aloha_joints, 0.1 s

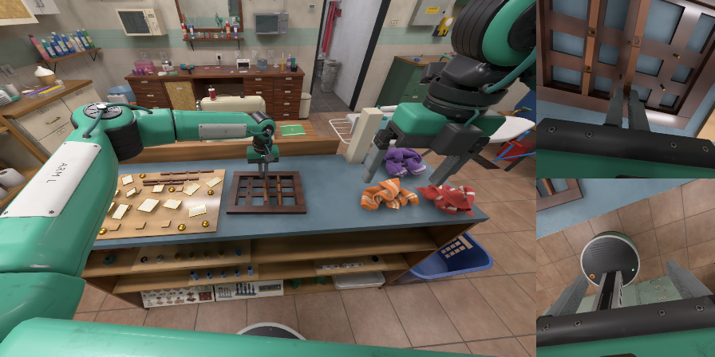R joints 120 54 -83 126 -56 104 -103, 385 -219 314, 0 0 -100, 0 -100 0, 110. L joints 98 18 -107 79 -80 77 -113, 662 56 54, -1 0 -100, -14 99 0, 8. Torso joints 595. Base. Camera 138 4 531, 72 5 -69, 6 -100 0
[1.707, 0.318, -1.867, 1.381, -1.388, 1.347, -1.975, 0.08, 2.096, 0.942, -1.441, 2.198, -0.982, 1.817, -1.790, 1.00, 0.595, 0.000, 0.000, 0.000]

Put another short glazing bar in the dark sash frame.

[1.693, 0.288, -1.860, 1.344, -1.394, 1.345, -2.039, 0.00, 2.096, 0.942, -1.441, 2.198, -0.981, 1.817, -1.790, 1.00, 0.595, 0.000, 0.000, 0.000]
